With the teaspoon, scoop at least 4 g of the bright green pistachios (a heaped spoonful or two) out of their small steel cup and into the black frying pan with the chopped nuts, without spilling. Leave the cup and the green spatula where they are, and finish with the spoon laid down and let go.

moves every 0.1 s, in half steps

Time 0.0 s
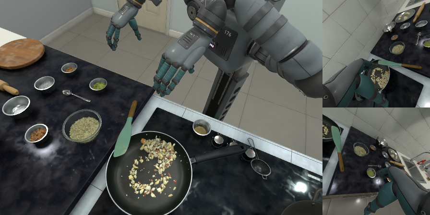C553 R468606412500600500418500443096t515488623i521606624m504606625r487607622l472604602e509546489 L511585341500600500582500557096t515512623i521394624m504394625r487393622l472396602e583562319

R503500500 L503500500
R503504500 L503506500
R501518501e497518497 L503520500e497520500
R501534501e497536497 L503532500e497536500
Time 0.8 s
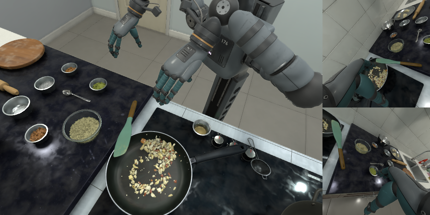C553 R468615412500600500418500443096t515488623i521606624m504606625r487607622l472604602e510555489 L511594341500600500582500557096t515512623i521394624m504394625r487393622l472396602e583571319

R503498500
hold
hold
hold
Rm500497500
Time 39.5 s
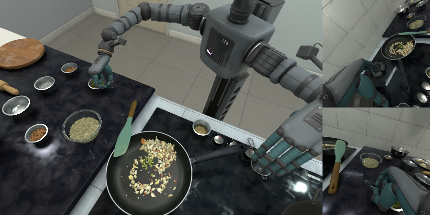C553 R445645385520589459437479425000t517536606i519553608m506544564r490543556l478542551e483609481 L567594296500600500582500557096t515512623i521394624m504394625r487393622l472396602e630594319

R504508499517500523500
R509504497515500521500
R509502497512500519500
R509500497512500519500
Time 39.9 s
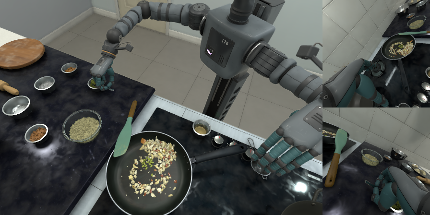C553 R445646384505595469441478423000t517536606i519553608m506544564r490543556l478542551e483607480 L567594296500600500582500557096t515512623i521394624m504394625r487393622l472396602e630594319

R507502499514500520500i502494496m500501499
R507502499514500523500
R509502497515500524500
R509504497519500526500
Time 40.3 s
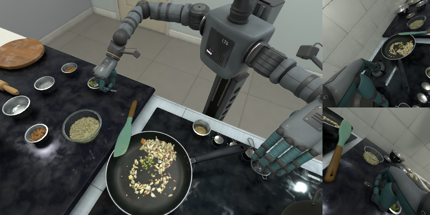C553 R446647384491597478444477421000t517536606i521553608m506545563r490543556l478542551e482606478 L567594296500600500582500557096t515512623i521394624m504394625r487393622l472396602e630594319

R509508497521500527500t500503499i499496497m500499502r500499501l501500501
R506508497519500529500
R507502496517498526500t501503499m500499503r500499502l501499502
R507488499510500516500
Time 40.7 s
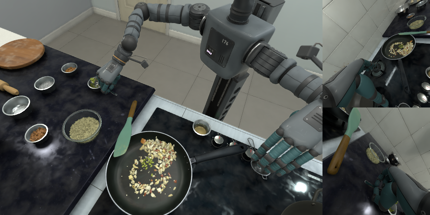C553 R447649383469595494449478417000t516536606i519553608m506544565r490542558l479541552e481606474 L567594296500600500582500557096t515512623i521394624m504394625r487393622l472396602e630594319

R506474500504500507500e496482490
R506464500
R506458500
R503462500
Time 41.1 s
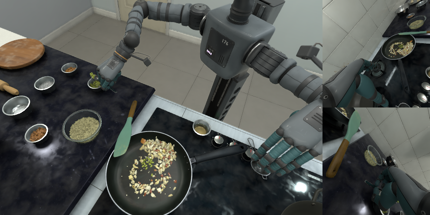C553 R448641383466594496450478416000t517536606i519553608m506544566r490542559l479541553e480602473 L567594296500600500582500557096t515512623i521394624m504394625r487393622l472396602e630594319

R503470500
R501482501
hold
hold
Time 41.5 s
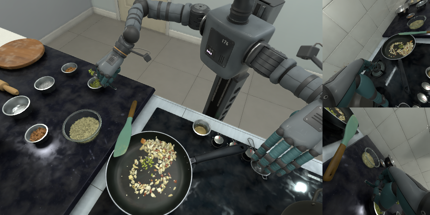C553 R448637382466594496450478416000t517536606i519553608m506544566r490542559l479541553e480601472 L567594296500600500582500557096t515512623i521394624m504394625r487393622l472396602e630594319

hold
hold
hold
R501500504
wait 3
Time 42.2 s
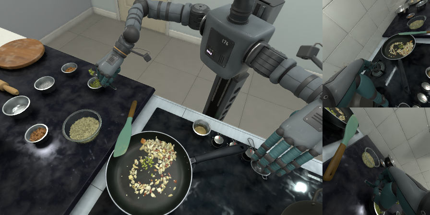C553 R448637382466594496450478416000t517536606i519553608m506544566r490542559l479541553e480601473 L567594296500600500582500557096t515512623i521394624m504394625r487393622l472396602e630594319

R506492497
R513482487500498500500
R523472475500496500500
R532466464500494500500
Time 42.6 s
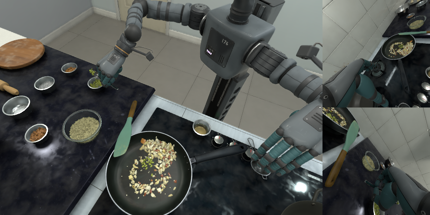C553 R451633378466594495452479415000t517536606i519553608m506544566r490542559l479541553e479600470 L567594296500600500582500557096t515512623i521394624m504394625r487393622l472396602e630594319

R542464454500492500500
R547468448500492500500
R552474441500490500500
R556478437499486501500e498482438
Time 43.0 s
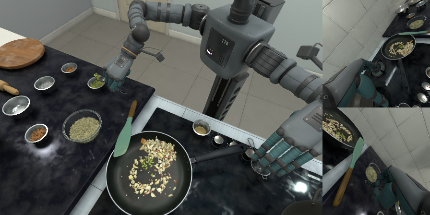C553 R462627365467594493458479412000t517536606i519553608m506544566r490542559l479541553e478597458 L567594296500600500582500557096t515512623i521394624m504394625r487393622l472396602e630594319

R562482434497486500500e501484438
R562486434499486499500e505488431
R562488431500484500500e509490427
R563490430500482500500e514490428
